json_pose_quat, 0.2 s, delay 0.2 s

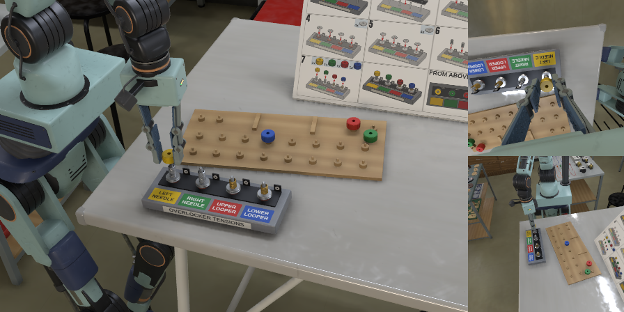R 391 -113 101, 0 0 -100, -96 -27 0, 25. Base. Camera 1003 -885 870, -40 66 -63, 88 46 -8
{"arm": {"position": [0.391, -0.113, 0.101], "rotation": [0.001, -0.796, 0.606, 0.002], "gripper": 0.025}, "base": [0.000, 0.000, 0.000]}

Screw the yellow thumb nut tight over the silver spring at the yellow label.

{"arm": {"position": [0.391, -0.113, 0.090], "rotation": [0.001, -0.792, 0.611, 0.002], "gripper": 0.016}}
